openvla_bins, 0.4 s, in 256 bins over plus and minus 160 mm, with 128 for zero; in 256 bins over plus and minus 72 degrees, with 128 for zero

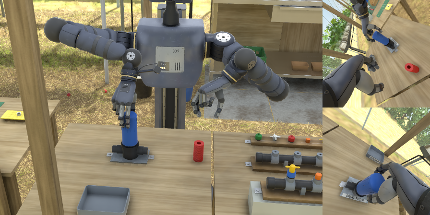R -118 41 1495, 0 87 48, -25 47 -85, 67, tips 15 6 125, 24 88 126, 6 88 125, -10 40 66, -21 39 60. L 160 20 1398, -7 98 20, 99 9 -8, 43, tips 15 -18 124, 24 -76 125, 7 -76 125, -10 -40 66, -22 -39 60. Base. Camera 930, 0 -87 -49

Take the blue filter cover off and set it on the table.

128 128 128 128 199 168 179 128 128 128 128 128 128 128 128 128 128 128 128 128 128 128 128 128 128 128 128 128 116 128 128 128 128 128 128 128 128 128 128 128 128 128 128 128 128 128 128
